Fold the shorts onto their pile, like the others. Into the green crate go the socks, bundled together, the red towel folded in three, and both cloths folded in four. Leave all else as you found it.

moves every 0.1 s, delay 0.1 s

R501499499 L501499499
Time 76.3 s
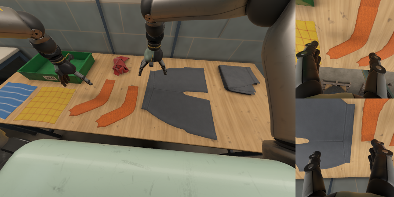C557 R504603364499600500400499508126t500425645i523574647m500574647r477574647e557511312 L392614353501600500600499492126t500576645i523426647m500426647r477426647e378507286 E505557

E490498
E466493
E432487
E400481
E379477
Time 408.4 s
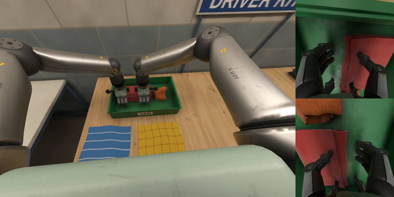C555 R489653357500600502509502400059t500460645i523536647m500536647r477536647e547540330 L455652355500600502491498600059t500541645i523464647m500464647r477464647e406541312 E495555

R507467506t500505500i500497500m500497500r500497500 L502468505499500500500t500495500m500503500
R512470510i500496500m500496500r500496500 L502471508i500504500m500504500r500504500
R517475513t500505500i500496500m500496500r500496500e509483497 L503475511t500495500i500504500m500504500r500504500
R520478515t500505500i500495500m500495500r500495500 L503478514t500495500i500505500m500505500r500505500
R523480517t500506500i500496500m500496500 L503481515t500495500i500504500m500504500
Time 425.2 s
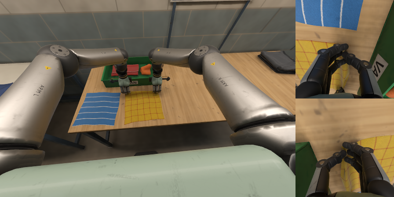C555 R514658380501599489509489401000t500495642i523503644m500513647r477504644e551553330 L456653374500600492492508599000t500502642i523500643m500487649r477500644e426547318 E495555

R501476487510500501500 L501477487508500500500
R501478486507500501500m500488496r500498500 L501479486507500500500
R501480485505500501500i500499500 L502481484506500500500
R501481483505500501500 L502483481505500501500
R502483480505500501500t500508496 L502484479505500501500
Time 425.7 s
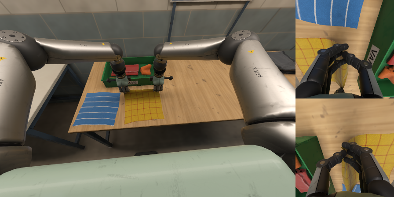C555 R514645374499600507509507401000t500496642i523502644m500512648r477502644e570543329 L457641368500600508491492599000t500502642i523500643m500487649r477500644e411537314 E495555

R502486479505500500500 L502487477505500500500
R502488478505500500500m500487495r500499499 L503489476505500500500
R502489478505500500500 L502491476505500500500
R503491477505500500500i500499500r500499500 L502492476505500500500
R502492477505499501500 L503494475505500501500
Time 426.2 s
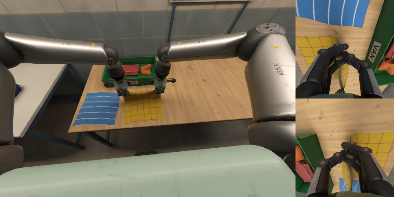C555 R515637364498598518508518402000t500497642i523501644m500513648r477501643e580538327 L458634357499598518491482598000t500502642i523500643m500487649r477500644e402532309 E495555

R502494478505499501500 L503495476505500501500
R502496483503500500500 L502497481
R501498489502500500500 L501499488502500500500
R500499494 L501500494
hold
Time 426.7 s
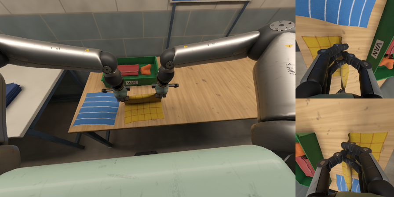C555 R516634355497597525509526404000t500497642i523500644m500513648r477501644e585536325 L460632347498597525491475596000t500502642i523500643m500487649r477500644e398531307 E495555

hold
hold
hold
hold
R501500495501500500500 L500499494501500500500
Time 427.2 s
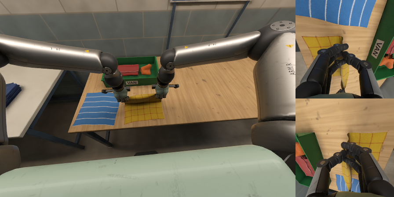C555 R516635354497597525509526404000t500497642i523500644m500513648r477501644e585536325 L460633346498597525492474596000t500502642i523500643m500487649r477500644e398531307 E495555

R501500491503500500500 L501500489502500500500
R502501485504500500500 L502501482504500500500
R503503480505500500500 L503503477505500501500
R503505478506500500500 L503505475506500501500
R503506479506500501500t500508497 L504507475506500500500
